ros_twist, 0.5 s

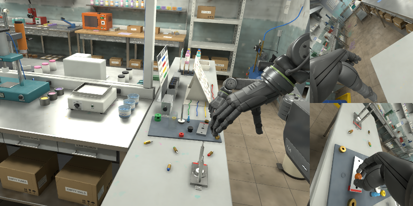R 327 -485 89, 11 -11 -99, 64 77 -1, 13, tips 13 26 104, 19 52 105, 5 51 105, -8 34 53, -18 33 48. L 486 299 455, 0 0 -100, -100 0 0, 81, tips 13 10 103, 18 -89 104, 3 -90 105, -11 -90 102, -24 -88 86. Base. Camera 665 771 719, 0 -91 -41, -100 -3 5

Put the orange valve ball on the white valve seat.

right_twist: {linear: {x: 0.068, y: 0.208, z: 0.096}, angular: {x: 0.00, y: 0.00, z: -0.44}}
right_gripper: {position: 0.009}
right_thumb: {thumb_x: 0.000, thumb_y: 0.000, thumb_z: 0.000}
right_index: {index_x: 0.000, index_y: 0.000, index_z: 0.000}
right_middle: {middle_x: 0.000, middle_y: 0.000, middle_z: 0.000}
right_ring: {ring_x: 0.000, ring_y: 0.000, ring_z: 0.000}
right_little: {little_x: 0.000, little_y: 0.000, little_z: 0.000}
left_twist: {linear: {x: 0.000, y: 0.001, z: 0.000}, angular: {x: 0.00, y: 0.00, z: 0.00}}
left_gripper: {position: 0.081}
left_thumb: {thumb_x: 0.000, thumb_y: 0.000, thumb_z: 0.000}
left_index: {index_x: 0.000, index_y: 0.000, index_z: 0.000}
left_middle: {middle_x: 0.000, middle_y: 0.000, middle_z: 0.000}
left_ring: {ring_x: 0.000, ring_y: 0.000, ring_z: 0.000}
left_little: {little_x: 0.000, little_y: 0.000, little_z: 0.000}
cmd_vel: {linear: {x: 0.000, y: 0.000}, angular: {z: 0.000}}
